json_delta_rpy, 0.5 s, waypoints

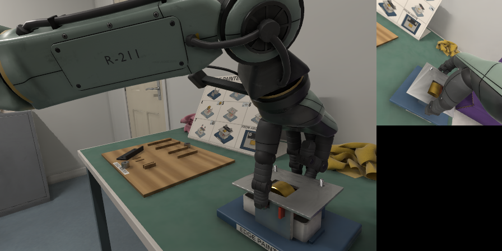R 638 -442 80, 2 7 -100, 99 -15 1, 106, tips 20 -4 149, 31 121 151, 8 120 150, -13 52 67. Camera 310 -566 251, 68 70 -20, 71 -70 -7

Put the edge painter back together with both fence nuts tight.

{"arm": {"position": {"x": -0.2, "y": 0.0, "z": -0.8}, "rotation": {"roll": 0.0, "pitch": 0.1, "yaw": 0.0}, "grip": 0.94, "thumb": {"thumb_x": -0.1, "thumb_y": -2.0, "thumb_z": 0.7}, "index": {"index_x": 0.1, "index_y": 1.2, "index_z": -0.1}, "middle": {"middle_x": 0.1, "middle_y": 1.1, "middle_z": 0.0}, "ring": {"ring_x": 0.0, "ring_y": 0.1, "ring_z": 0.0}}}
